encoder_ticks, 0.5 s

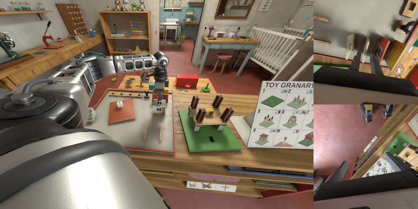R joints 152 47 -119 108 -47 98 -127, 343 -212 385, 0 0 -100, 0 100 0, 110. L joints 74 64 -78 91 -97 88 155, 460 372 98, 0 0 -100, 78 62 0, 26. Torso joints 382. Base. Head 43 43. Camera 100 57 481, 53 50 -68, 69 -73 0
3773,2586,696,3274,1509,3162,602,110,2892,2777,1160,3082,946,3045,3806,26,382,0,0,2048,2541,2537

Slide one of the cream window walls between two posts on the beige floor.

3774,2585,696,3272,1511,3165,601,110,2880,2771,1111,3070,939,2985,3806,26,381,0,0,2048,2540,2537
